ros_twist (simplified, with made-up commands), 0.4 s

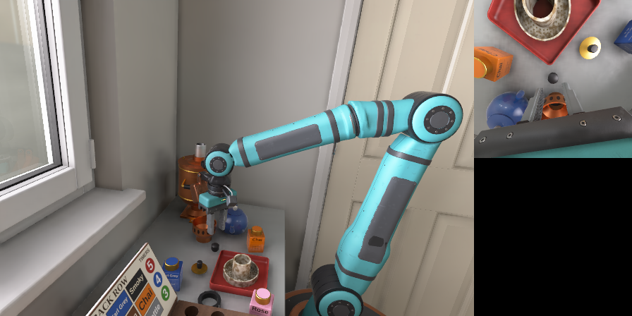R 406 199 82, 0 0 -100, 21 98 0, 35. Camera -66 806 558, 54 -79 -30, -81 -58 8

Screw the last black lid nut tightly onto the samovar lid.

twist: {linear: {x: -0.001, y: 0.001, z: -0.002}, angular: {x: 0.00, y: 0.00, z: 0.00}}
gripper: {position: 0.035}
